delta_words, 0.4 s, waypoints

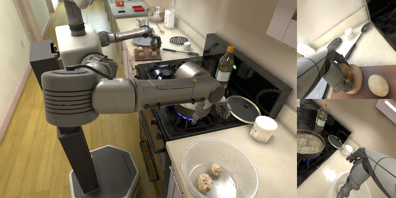R 221 510 523, 0 100 0, 94 0 35, 104, tips 9 -10 133, 25 112 135, 7 113 135, -11 113 131. L 61 714 1570, 0 100 0, -79 0 -61, 52, tips 13 -16 134, 25 -83 135, 6 -85 135, -11 -86 131. Base. Camera 1701, 0 63 77, 100 0 0

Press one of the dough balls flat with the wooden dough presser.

R right 1t500500500 L down 3 tipaway 0 close 13t501494500i500508500m500508500r500508500 B500500500
